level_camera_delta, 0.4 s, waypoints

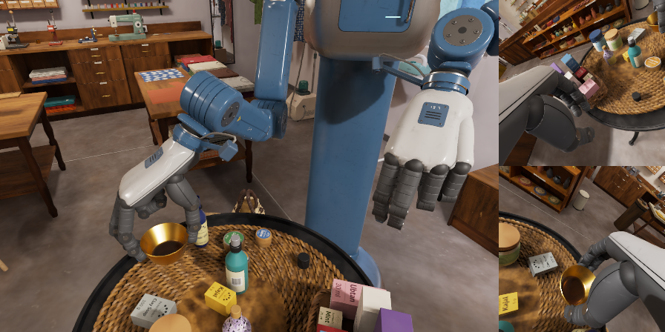R -169 420 433, 3 100 -6, -94 1 -33, 72, tips 21 16 177, 33 109 178, 9 110 178, -14 61 79, -31 59 72. L 240 337 424, 0 100 0, 53 0 85, 32, tips 21 -40 177, 34 -93 178, 9 -93 177, -14 -57 94, -30 -55 84. Camera 1536, -1 51 86, 100 2 0

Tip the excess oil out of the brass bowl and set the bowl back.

R500536500499500501485t501515499i500491499m501492498r500500500l501500501 L500500500500500500501t500500500i500500500m500500500r500500499l500500500
